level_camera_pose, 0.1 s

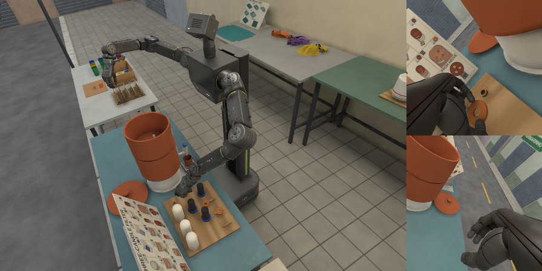R -610 672 1275, 0 100 0, -19 0 -98, 22, tips 13 22 105, 20 57 105, 5 56 105, -8 34 56, -18 33 50. L -221 1069 744, 0 100 0, 94 0 35, 19, tips 13 -15 92, 15 -56 92, 5 -38 54, -9 -35 48, -18 -35 44. Base. Camera 1858, -7 66 75, 99 11 0
R348668569500600500481500402022t500500500i500500500m500500500r500500500l500500500 L445767436500600500594500535019t500500500i500500500m500500500r500500500l500500500 B500500500

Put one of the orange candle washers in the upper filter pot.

Rt500499499l500500499 L445750436500600500594500535004t500498499i501505498l500501501
